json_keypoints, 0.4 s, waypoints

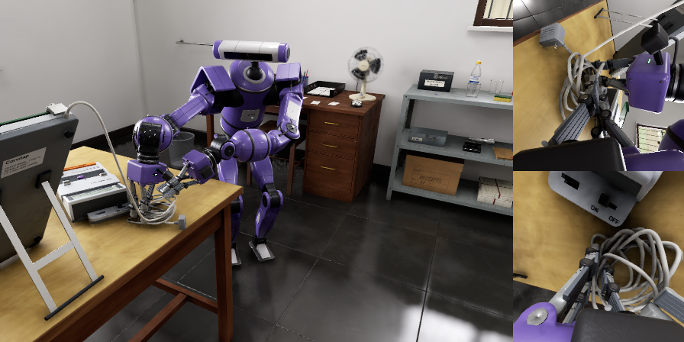R 760 -529 795, 14 -20 -97, -56 79 -24, 11. L 716 -451 843, 41 -84 -35, 16 -31 94, 0. Camera 1815 -474 1376, -88 26 -40, 28 96 1
{"right": {"points": [743.2, -504.8, 911.0, 768.4, -541.1, 798.4, 751.2, -516.8, 790.9]}, "left": {"points": [666.5, -350.0, 884.9, 717.3, -454.1, 851.9, 714.0, -447.8, 833.2]}}

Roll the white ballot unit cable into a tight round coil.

{"right": {"points": [743.1, -505.1, 910.0, 767.2, -539.5, 796.8, 752.5, -518.8, 790.4]}, "left": {"points": [673.7, -361.5, 861.1, 724.1, -464.3, 823.8, 720.5, -457.4, 805.3]}}
